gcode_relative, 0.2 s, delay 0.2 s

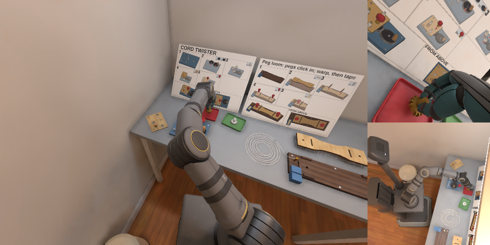R 615 106 52, 0 0 -100, 86 -50 0, 6, tips 13 31 104, 20 49 105, 6 49 104. Base. Head 7 50. Camera 16 169 617, 64 8 -76, 13 -99 0

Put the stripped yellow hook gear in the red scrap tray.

G91 G1 X0.1 Y0.0 Z-3.2 A0.0 B0.0 C0.0 S0.0
